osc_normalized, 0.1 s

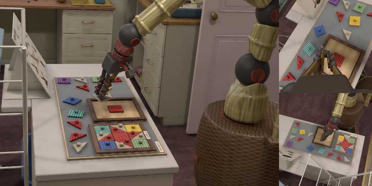R 582 -83 93, 30 -29 -91, -80 -60 -7, 8. Camera 699 1558 795, -15 -91 -39, -99 12 8

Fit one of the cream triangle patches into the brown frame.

[-0.030, 0.043, 0.008, 0.023, 0.017, -0.097, 0.88]
